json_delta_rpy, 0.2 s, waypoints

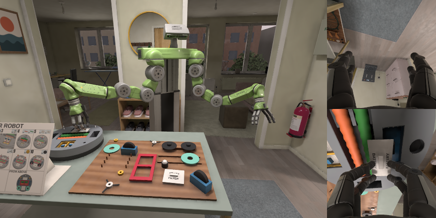R 81 -704 99, 7 14 -99, -88 47 0, 26, tips 18 -21 146, 18 21 146, -18 21 146, -18 -21 147. L 550 455 34, 41 -14 -90, 32 95 0, 126, tips 18 74 147, 18 -74 147, -18 -74 147, -18 74 147. Base. Camera 1118 -730 506, -82 48 -31, 51 86 -1

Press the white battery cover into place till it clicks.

{"right": {"position": {"x": 0.2, "y": -0.7, "z": -4.9}, "rotation": {"roll": -0.3, "pitch": 0.0, "yaw": -0.1}, "thumb": {"thumb_x": 0.0, "thumb_y": 0.7, "thumb_z": 0.2}, "index": {"index_x": 0.0, "index_y": -0.5, "index_z": 0.2}, "middle": {"middle_x": 0.0, "middle_y": -0.3, "middle_z": 0.0}, "ring": {"ring_x": 0.0, "ring_y": -0.2, "ring_z": -0.1}}, "left": {"position": {"x": 0.1, "y": 0.1, "z": -0.2}, "rotation": {"roll": -0.2, "pitch": 0.1, "yaw": 0.0}}, "base": {"forward": 0.0, "left": -0.2, "turn_left": 0.0}}
